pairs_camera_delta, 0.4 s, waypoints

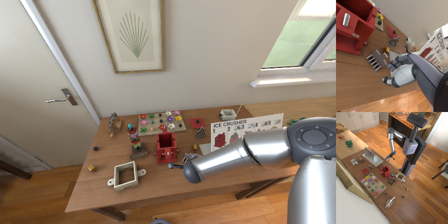R 122 265 569, 1 74 67, 48 -59 65, 25, tips 13 20 105, 20 58 105, 5 58 105, -8 34 56. Base. Head 22 42. Camera 695, 0 -74 -67

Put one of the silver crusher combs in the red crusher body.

position x=+11 y=-53 z=+60 rotation rx=-0.1 ry=+5.7 rz=+5.2 grip=+1 thumb thumb_x=+0 thumb_y=+0 thumb_z=+0 index index_x=+0 index_y=+0 index_z=+0 middle middle_x=+0 middle_y=+0 middle_z=+0 ring ring_x=+0 ring_y=+0 ring_z=+0
